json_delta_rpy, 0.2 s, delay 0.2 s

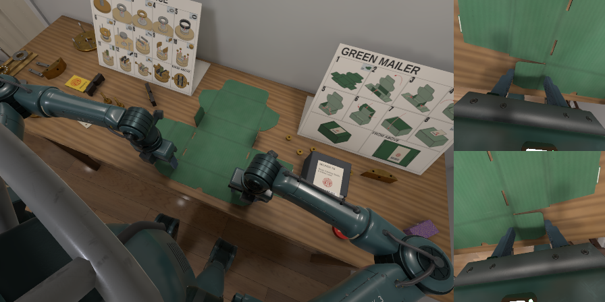R 337 -135 29, 0 8 -100, 0 -100 -8, 61. L 337 136 29, 0 -8 -100, 1 -100 8, 62. Base. Camera 166 -127 648, 41 14 -90, 37 -93 3

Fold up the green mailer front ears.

{"right": {"position": {"x": -0.4, "y": 8.2, "z": 9.1}, "grip": 0.54}, "left": {"position": {"x": -0.1, "y": -1.9, "z": 8.2}, "grip": 0.55}}
